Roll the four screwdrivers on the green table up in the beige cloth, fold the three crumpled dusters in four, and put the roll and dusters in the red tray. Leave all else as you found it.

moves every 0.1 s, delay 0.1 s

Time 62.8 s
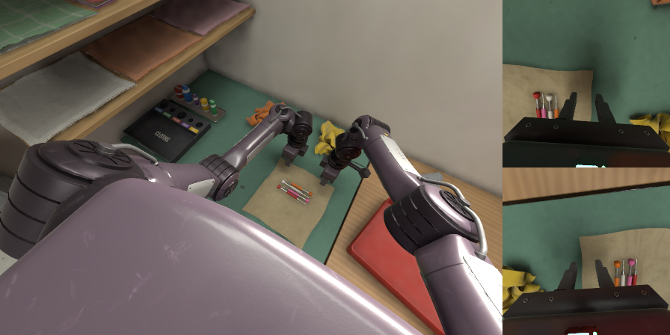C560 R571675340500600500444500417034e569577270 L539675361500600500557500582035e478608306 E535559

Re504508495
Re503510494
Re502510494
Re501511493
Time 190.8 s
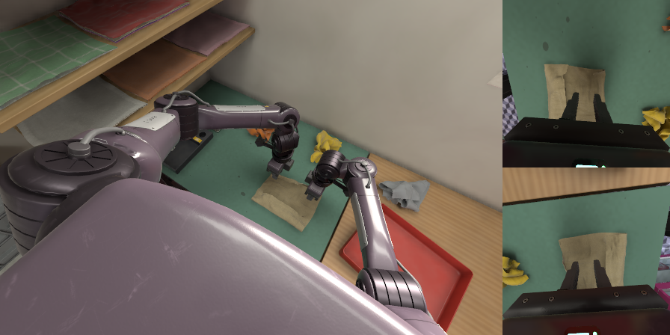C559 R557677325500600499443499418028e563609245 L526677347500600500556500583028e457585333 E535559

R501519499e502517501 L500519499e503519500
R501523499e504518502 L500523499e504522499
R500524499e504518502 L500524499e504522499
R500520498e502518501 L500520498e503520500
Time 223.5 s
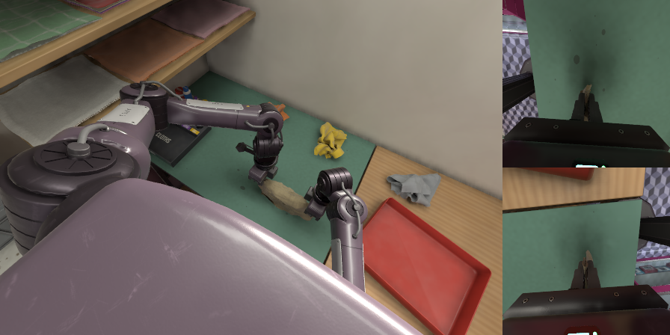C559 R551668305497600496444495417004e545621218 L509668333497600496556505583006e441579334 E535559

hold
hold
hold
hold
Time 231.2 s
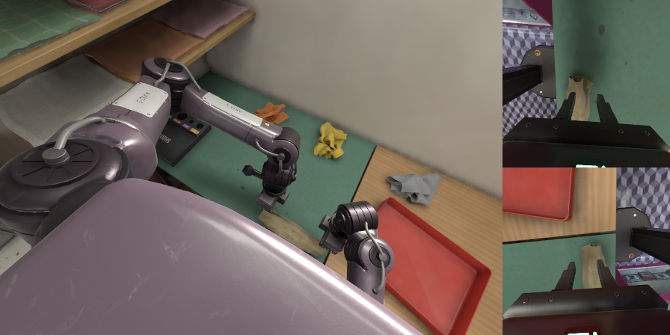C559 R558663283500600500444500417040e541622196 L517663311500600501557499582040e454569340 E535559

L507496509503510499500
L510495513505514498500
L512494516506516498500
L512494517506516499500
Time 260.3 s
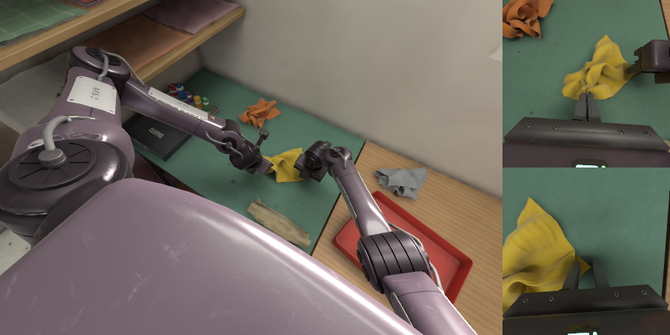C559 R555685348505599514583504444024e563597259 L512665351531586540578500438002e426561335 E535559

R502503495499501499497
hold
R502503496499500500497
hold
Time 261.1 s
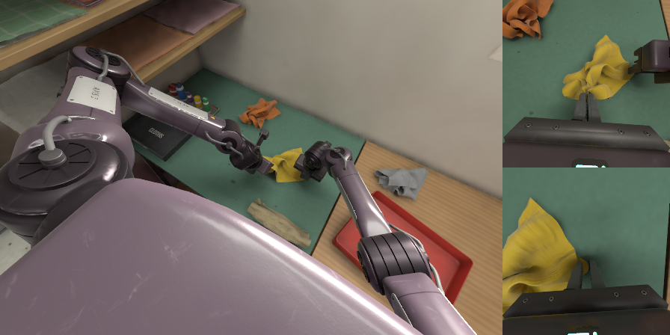C559 R555685348504599514583505444013e563598259 L512665351531586540578500438002e426561335 E535559

R502503495499500499497
hold
R503503495499500499497
hold
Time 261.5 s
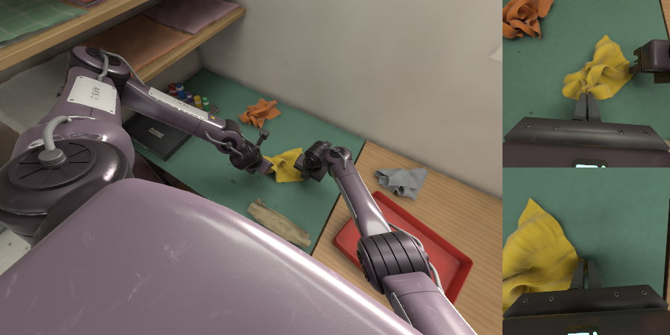C559 R555685348505599514583504444006e563597259 L512665351531586540578500438002e426561335 E535559

hold
hold
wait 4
R502497495500500498500e499504497 L501498499
R503491494500500497500
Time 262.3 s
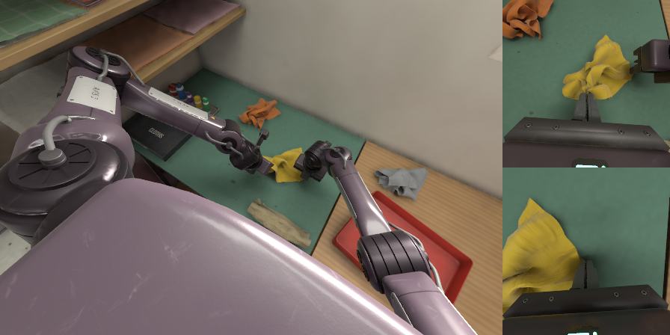C559 R555685348505599514583504444002e563597259 L512665351531586540578500438002e426561335 E535559

R502484494501501497500 L502496500
R502479493503502496500 L502495501
R503478491505503497500 L502496502500501499500
R505479490506504498500 L502496502501501499500
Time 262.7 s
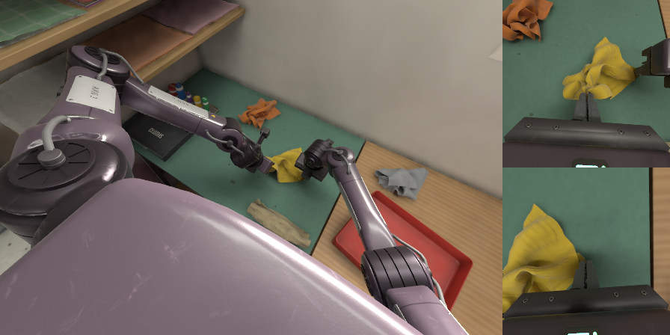C559 R556678345510598517582501442002e565602253 L513664352532586539578500438002e426561334 E535559

R506481488507505499500 L503496502
R507483487507505499500 L504497503501501499500
R509484485506505499500 L504497503501501499500
R509485484506504499500 L503497503501501499500
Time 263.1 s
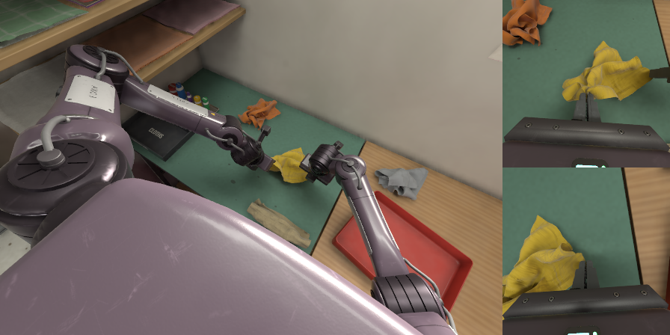C559 R559670341514596526577506437002e570609243 L514663354533585540577499437002e426561335 E535559

R510487483506504499500 L503497503501501499500
R510489483506504499500 L503498503
R511490483505504499500 L504498503501500500500
R511492483505504499500 L504498503502501500500
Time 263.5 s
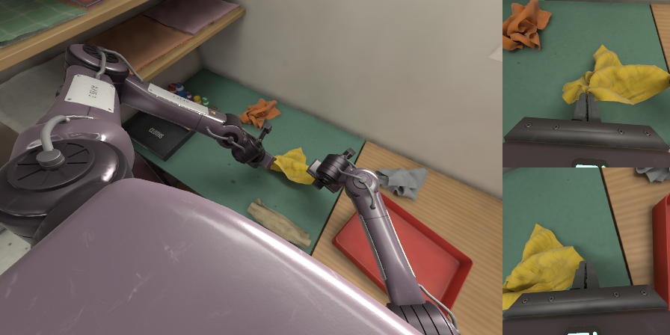C559 R563665334517593534573511433002e575613232 L516662356535585541577499436002e426560335 E535559

R509494487504503500500 L503498502
R505496491502501500500 L502499501
R502498495 L501499500500500499500
hold
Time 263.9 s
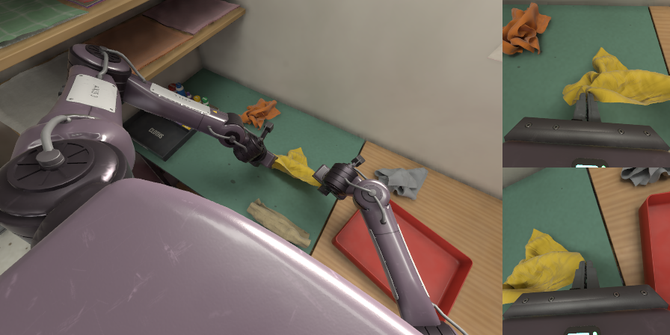C559 R566662329518591538571514431002e579614224 L517661357535584542576500435002e427561335 E535559

hold
hold
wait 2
R501499498
L501499498
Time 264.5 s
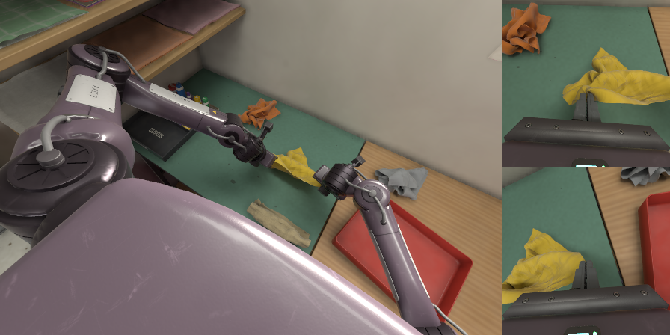C559 R567662329519591538571514431002e579614224 L517661357536584541576500435002e426561335 E535559

R501499498
hold
hold
hold
R501494499504502500500 L500494500502500499500
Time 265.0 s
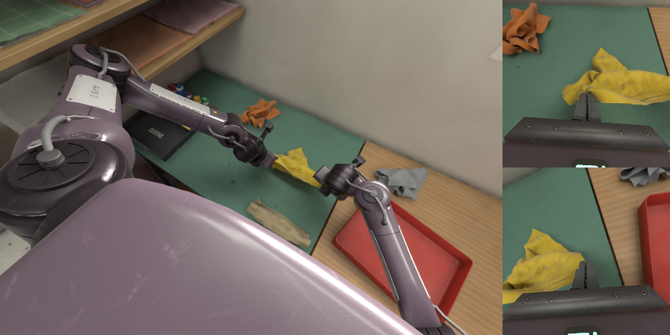C559 R567662329518591537571514431002e579614224 L517661357536584541576500435002e427561335 E535559

R502488498507504500500 L501489500503500498500
R502483497509506500500 L501484500504501496500
R501479496512507500500 L502480500506501495500
R501477496513507500500 L501479501507501495500
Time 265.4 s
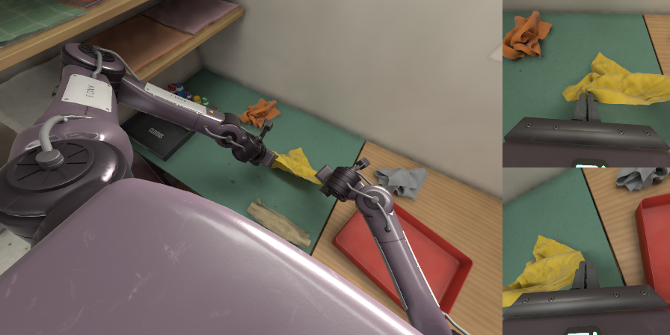C559 R567658329521587544567520428002e583613220 L517657357539581544576499435002e424559334 E535559

R501478496512507500500 L501480500506502494500
R500478497513507500500 L500480499506502494500
R500479496513506500500e526481495 L500479499506501494500
R500479495513505501500 L500479498507501494500
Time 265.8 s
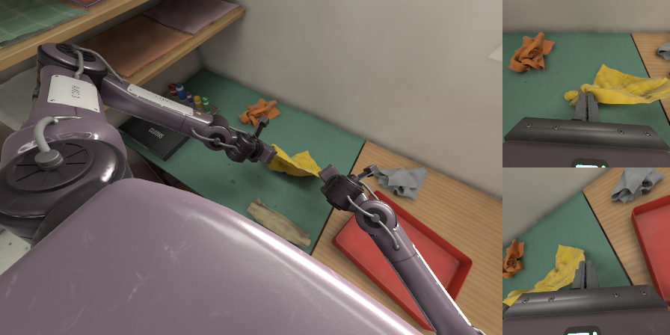C559 R567648328526577558559535427002e595606216 L517648358546573551574500433002e417558331 E535559

R499478494514505502500 L500479497507501494500
R498478492514505502500 L498479496507501493500
R496479492513505503500 L498479495507502493500
R495480491513505503500 L497480494507502493500
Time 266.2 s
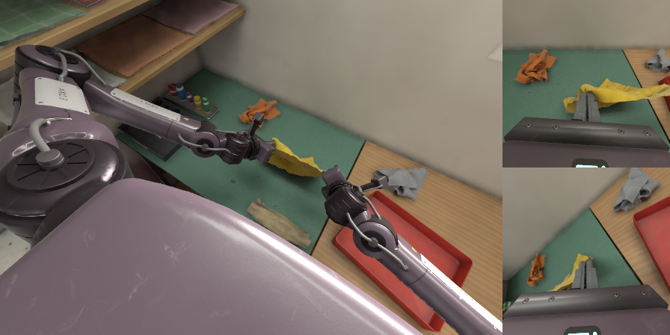C559 R567639325530564571552551432002e607595216 L517639358554562557573499432002e411556327 E535559

R495481490513504502500 L496480494507501494500
R497486492510503501500 L496484495506500495500
R499492494506503501500 L498490496504500497500
R500496496
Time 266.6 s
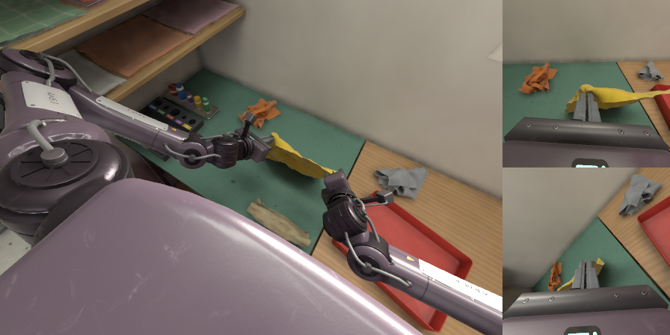C559 R565631322532552579546564439002e614581226 L516631355560552561572500430002e407556323 E535559

R500498497501501500500
hold
R499500498 L500499498
hold
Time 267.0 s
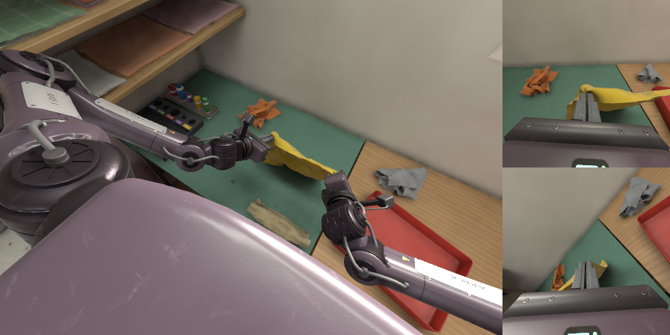C559 R565630321533550580545566440002e614578230 L515630355560550562572500430002e407556323 E535559

hold
hold
hold
hold
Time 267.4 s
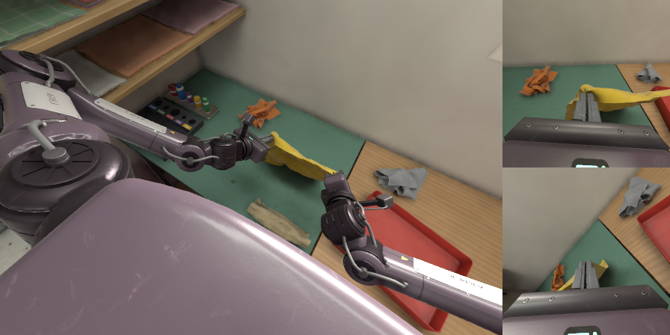C559 R565630321533550580545566440002e614578230 L515630355560550562572500430002e407556323 E535559

hold
R499499498
hold
hold
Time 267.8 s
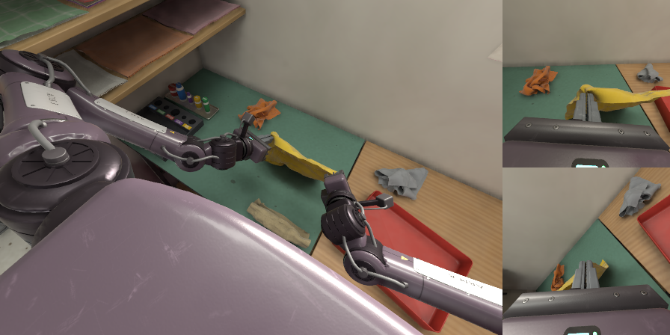C559 R565630321533550580545566440002e614578230 L515630355560550562572500430002e406556323 E535559

hold
R500498498 L500497498e502498502
R500492498e500496496 L500492498e502491502
R500484498e500488496 L501484498e502484502
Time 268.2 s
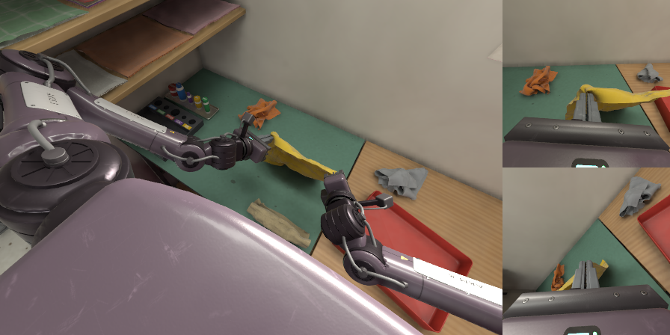C559 R565630321533550580545566440002e614578230 L515630355560550562572500430002e407556323 E535559

R500478497e500482497 L500478498e500479500
R500474497e501480496 L500473498e498477499
R499476498e501481496 L500475498e499479499
R500479498e500482497 L500479499e500480500
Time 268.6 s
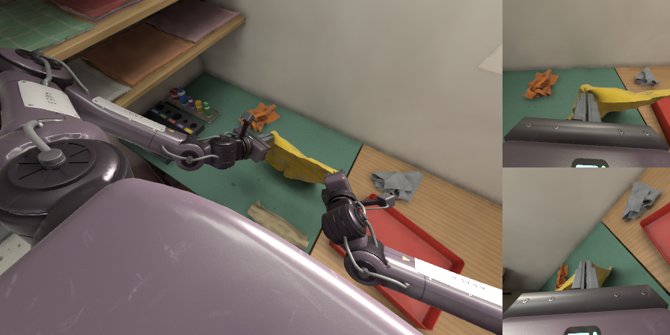C559 R565628321533550580545566440002e614578229 L515628355560550562572500430002e406555322 E535559

R500480498e500482497 L500480499e501480501
R500481498e500483498 L501480499e502480501
R500483498e499484498 L501483499e502482502
R500489498e498486499 L500489498e505485504
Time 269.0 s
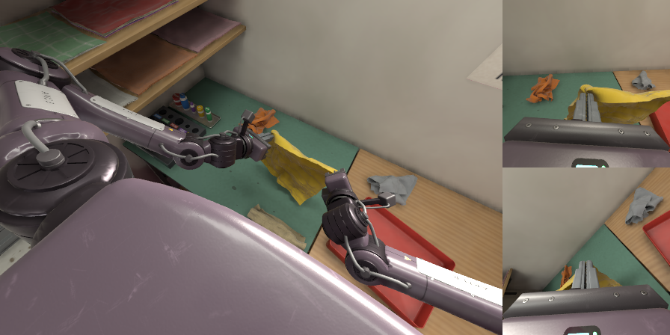C559 R565628321533550580545566440002e614578229 L515628355560550562572500430002e406555322 E535559

Re499494499
hold
hold
L500498499500500499500
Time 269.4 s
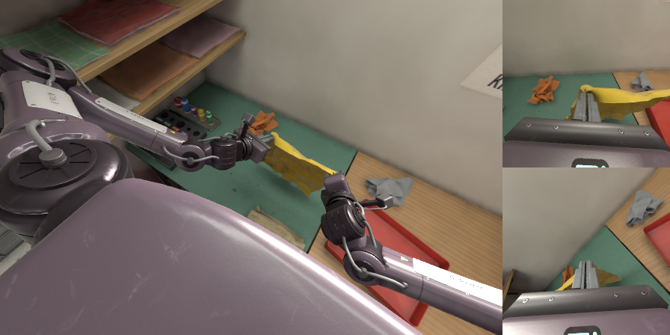C559 R565630321533550580545566440002e614579230 L515630355560550562572500430002e407556323 E535559

hold
hold
hold
hold
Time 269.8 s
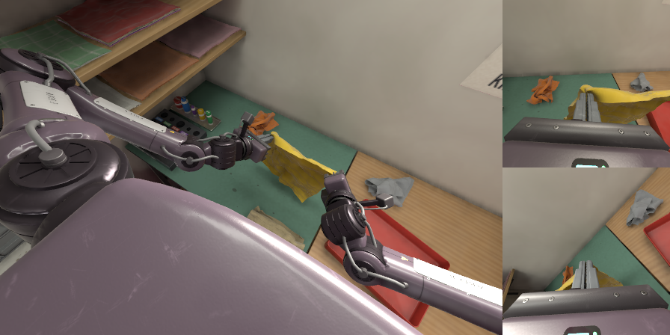C559 R565630321533550580545566440002e614578230 L515630355561550562572500430002e406556323 E535559

hold
hold
hold
hold
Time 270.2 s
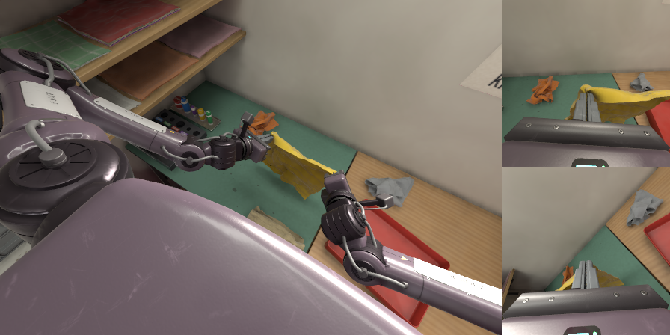C559 R565630321533550580545566440002e614578230 L515630355561550562572500430002e406556323 E535559

hold
hold
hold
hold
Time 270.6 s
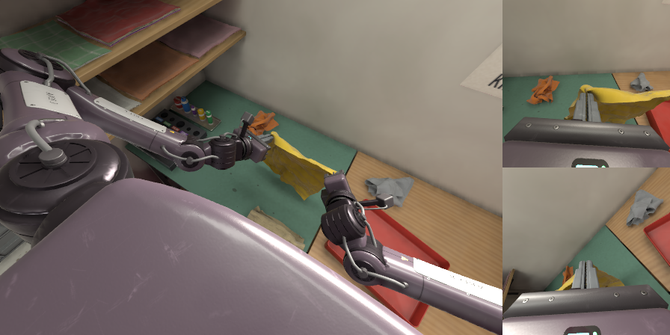C559 R565630321533550580545566440002e614578230 L515630355561550562572500430002e406556323 E535559

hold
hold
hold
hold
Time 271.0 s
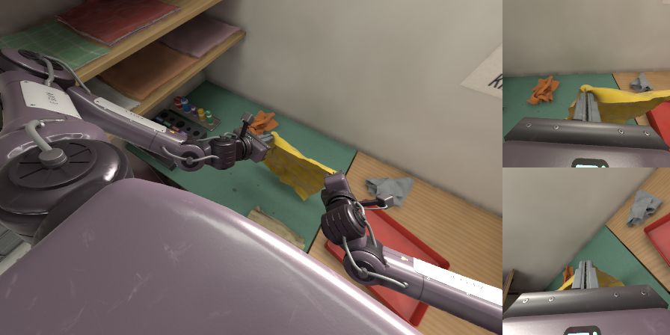C559 R565630321533550580545566440002e614578230 L515630355561550562572500430002e406556323 E535559

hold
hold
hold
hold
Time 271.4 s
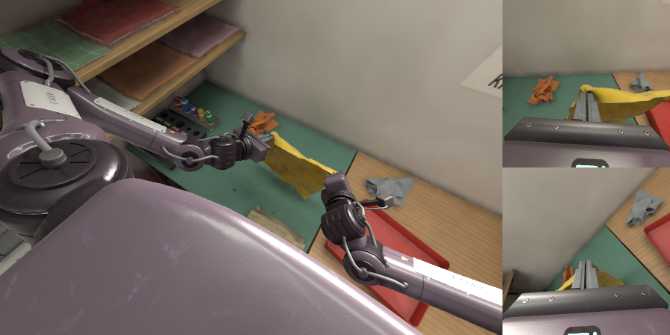C559 R565630321533550580545566440002e614578230 L515630355561550562572500430002e406556323 E535559

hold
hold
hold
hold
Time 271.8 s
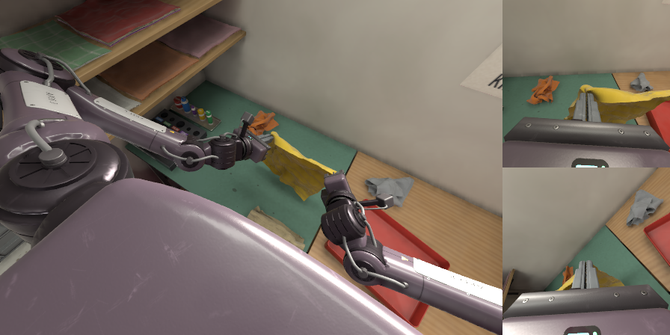C559 R565630321533550580545566440002e614578230 L515630355561550562572500430002e406556323 E535559

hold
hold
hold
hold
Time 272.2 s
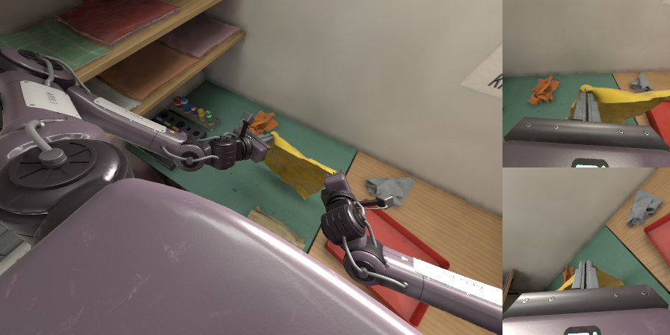C559 R565630321533550580545566440002e614578230 L515630355561550562572500430002e406556323 E535559

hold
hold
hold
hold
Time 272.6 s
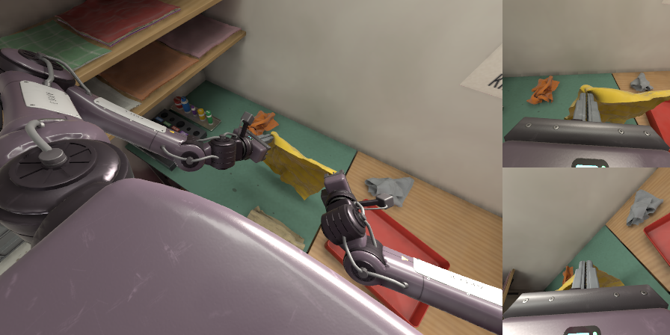C559 R565630321533550580545566440002e614578230 L515630355561550562572500430002e406556323 E535559

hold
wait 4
Re497510493
R499499498e494520487
Re492524484
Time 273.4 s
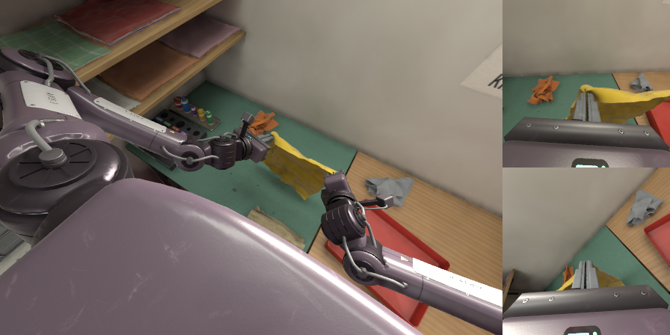C559 R565630321533550580545566440002e613580229 L515630355561550562572500430002e407556323 E535559

Re490525483
Re485533478
Re479544471
R501501496e483530477
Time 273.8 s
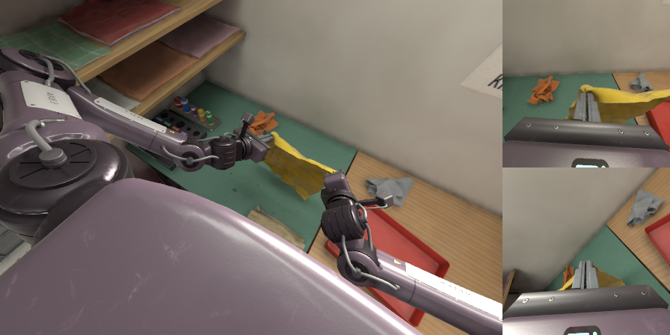C559 R564629322533550580545566440002e610589223 L515630355561550562572500430002e406556323 E535559

Re484524482
Re481524481
Re480523481
Re472528476
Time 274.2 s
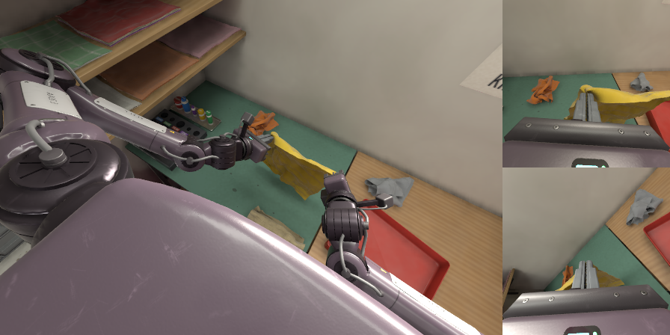C559 R565630321533550580545566440002e603600216 L515630355561550562572500430002e407556323 E535559

Re460538468
R500501496500500500500e467526475
R498498496e478516484 L498500495
R496499492502500499500e488508490 L496503492501501499500
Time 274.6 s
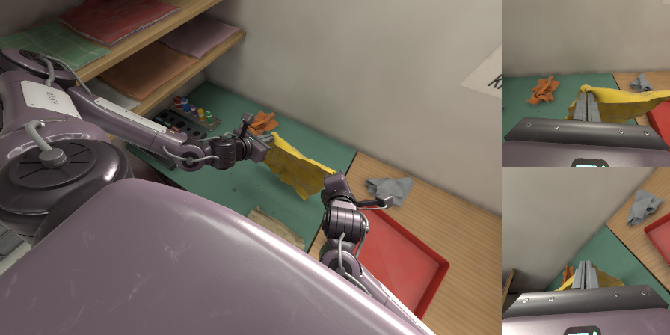C559 R565630321533550580545566440002e591611206 L515630355561550562572500430002e407556323 E535559

R492500488504499499500 L493505488502501498500
R488500484504499499500 L490507484503501497500e498508497
R487500482504499498500 L489510481504502497500e498513496
R487499482505498498500 L488511481504502496500
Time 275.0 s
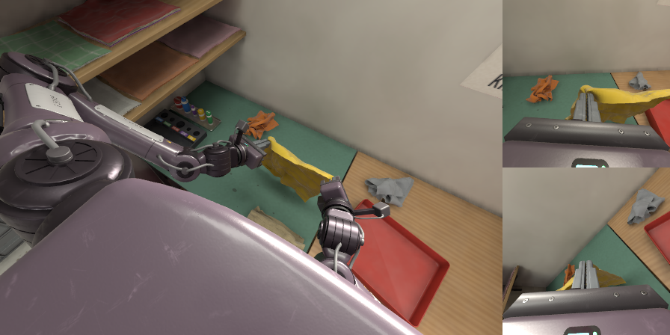C559 R562630317532547582547568443002e587613202 L512632351563547562571499429002e406558322 E535559

R487501482505498498500 L488512482503501496500
R489504482504499499500 L489513483503501497500
R490508484503500499500 L490514483503500498500e504516499
R491514486503500499500e492502487 L491515485502500498500
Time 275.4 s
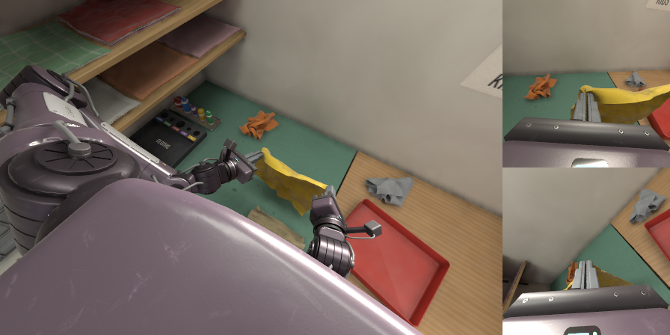C559 R556631310532540586550570449002e587613197 L507638343567540563569499428002e407563322 E535559

R495518491e494502490 L495517491
R502519501498500501500 L503517502499500502500
R509517511495500502500 L509516511497500504500
R513514516495500502500 L513514516496500504500
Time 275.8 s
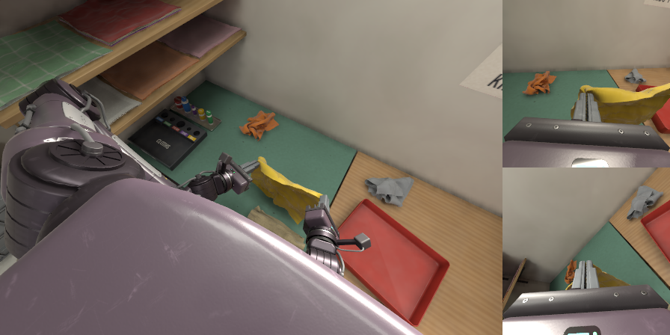C559 R554638307532539586550570450002e585614194 L505645341567539563569500428002e410569323 E535559

R513513517495500502500 L513513516496500504500
R512513516495499502500 L512512516496500504500
R511512515495499502500 L511513515496500504500
R511513514495500502500 L511513514497500504500
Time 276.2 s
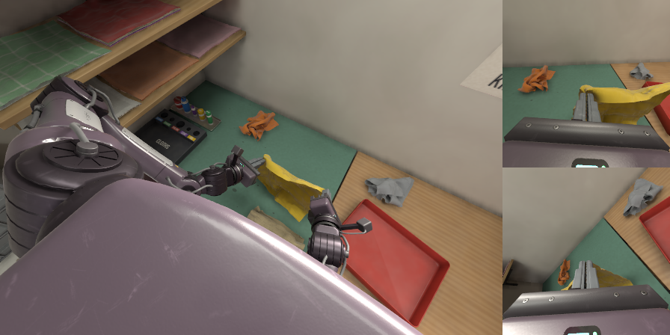C559 R559644315530547583548568444002e587613197 L511652348564547561569499428002e412569324 E535559

R512513515495500502500 L512513515497500505500
R512514515495500502500 L512513516496500505500
R512514515495500502500 L512514515495500504500
R511514515494500503500 L511514515496500504500
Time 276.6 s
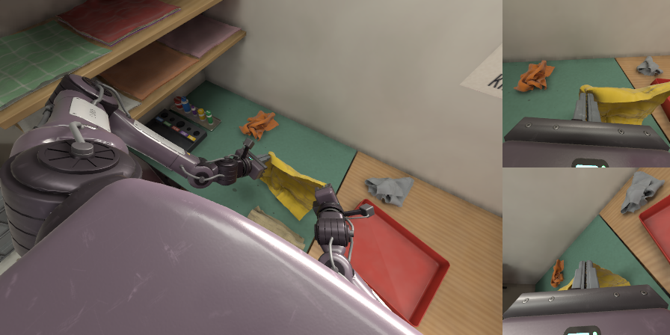C559 R565651322529554579546564439002e588613202 L516658356561554558569500428002e417570327 E535559

R511514515494500503500 L511514515496500505500e516501509
R511515514495500502500 L511514514496500505500
R511515513495500502500 L511514514496500504500
R511515513495500502500 L511515514496500504500
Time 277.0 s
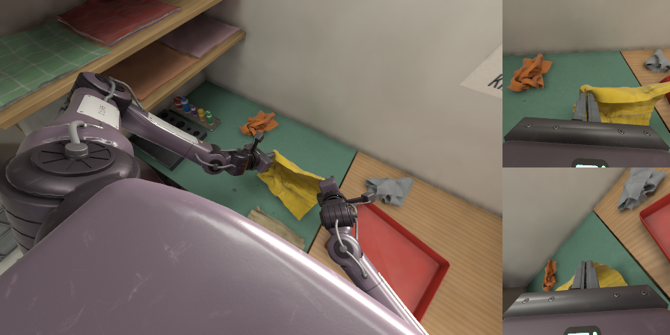C559 R570658330527562574544560433002e586613206 L521665363557562554569500428002e423571330 E535559

R510516514495499502500 L511515514497500504500
R510516514495499502500 L511516513497500504500
R509513511496500502500 L509514511497500503500
R506509507 L506509507498500502500
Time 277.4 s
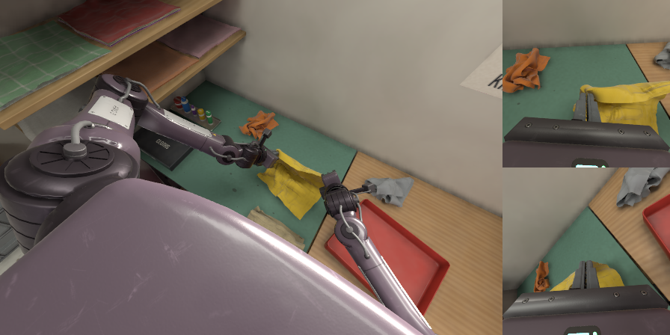C559 R574666337525568569543556429002e583615212 L525673370553568551569500428002e430574333 E535559

R504505503499500501500 L504504503499500502500
hold
hold
hold
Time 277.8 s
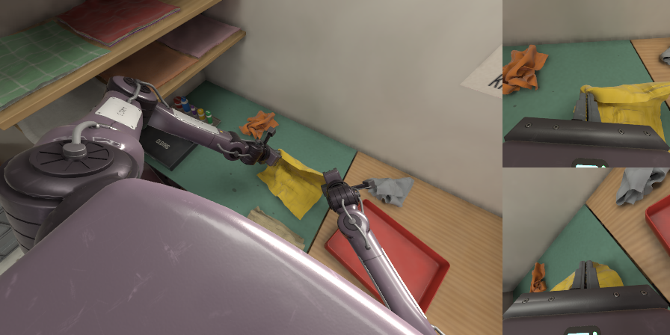C559 R576669339524570567542555427002e582615214 L527676372551571549569500428002e434575333 E535559

hold
hold
hold
R501499500
hold
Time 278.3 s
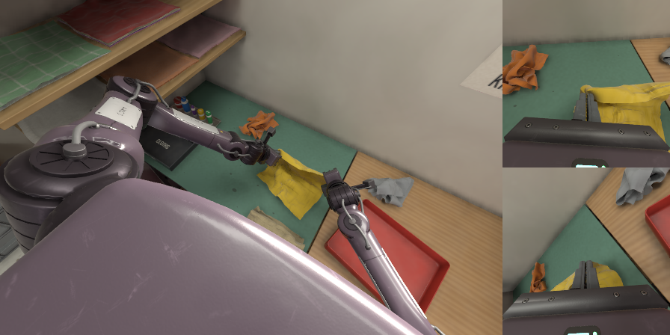C559 R576669339524570567542555427002e582615214 L527676373551571549569500428002e434575333 E535559

hold
hold
R497501494500501501500 L499502498500501500500
R493502490500502503500 L498504498500502500500
R489505486501502505500 L498507496500503500500
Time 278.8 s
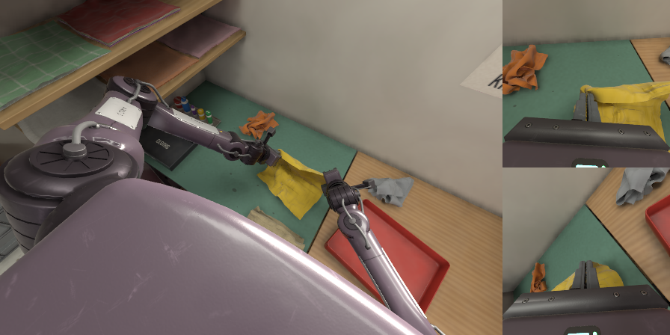C559 R576669339524571567541555427002e581615214 L527677372551571549569500427002e434576333 E535559

R487507483502503506500 L497508496500504500500
R486509482501503507500 L497509496500504500500
R486509484501503507500 L497509495500504500500
R487511485501503506500 L497510495500504500500
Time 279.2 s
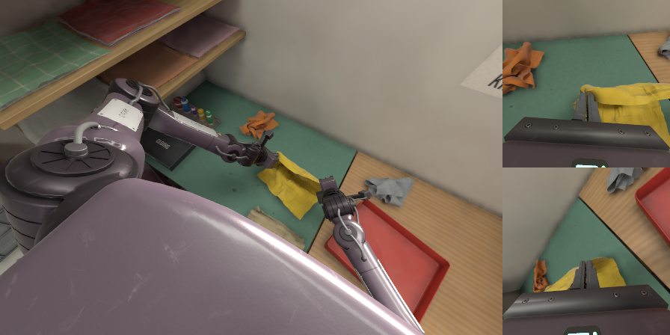C559 R570672332520572567533559426002e580617208 L526680372554571546565500424002e434577333 E535559

R487513484501503506500 L497510496500504500500
R487513485500503507500 L498510496500504500500
R488514486500503506500 L498509495500503501500
R488515486500503506500 L497509494500503501500
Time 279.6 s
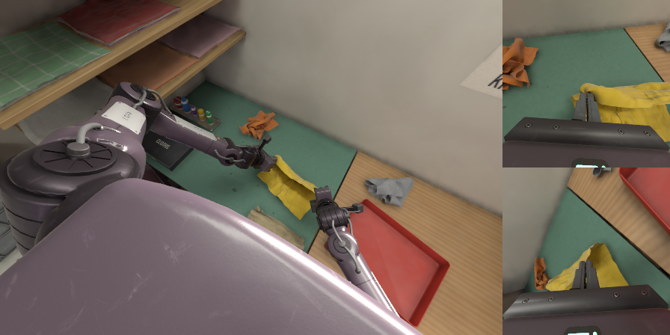C559 R564678326516573566523563425002e577618203 L525685370557571542560499420002e435579332 E535559

R489516486501503507500 L497510495500504501500
R489516487501503507500 L498510496500504501500
R489516488500504506500 L498509496499503500500
R489517488499504506500 L498509495499503501500
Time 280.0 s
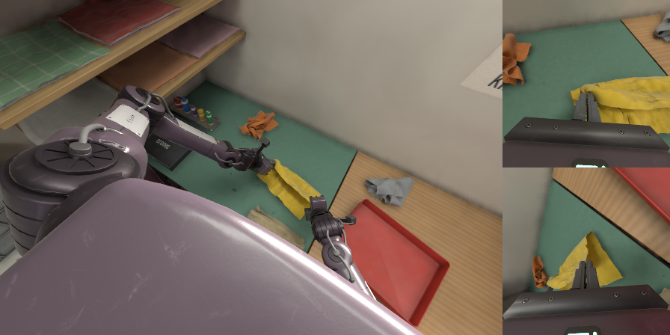C559 R560684321512574566514565425002e573619199 L524690369558572539556500417002e436581332 E535559

R489517488499504507500 L498509496500503502500
R491517489500505507500 L498509496500503501500
R492519490500504507500 L498510496499503501500
R493520491500503506500 L499513496499504501500
